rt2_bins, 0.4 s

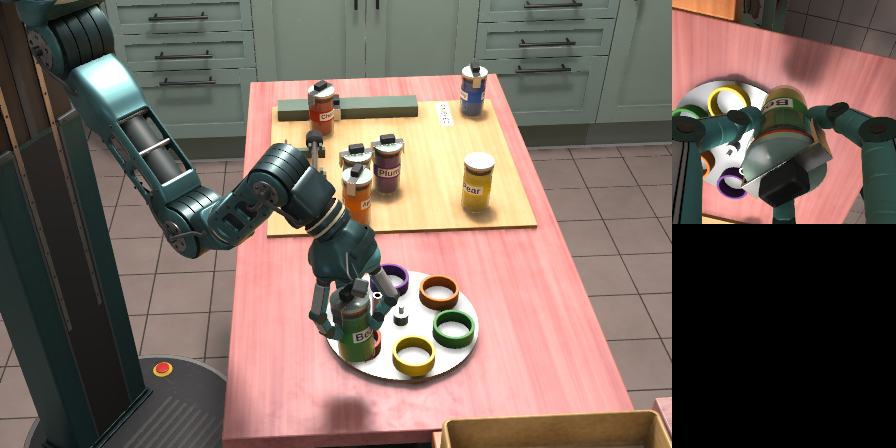R 620 -94 139, 13 -2 -99, -97 -22 -13, 45, tips 0 -31 151, 27 16 151, -27 16 151. Base. Camera 1017 -832 962, -39 69 -61, 87 48 -2

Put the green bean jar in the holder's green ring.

0 128 128 128 128 128 128 202 128 128 128 128 128 128 128 128 128 143 129 166
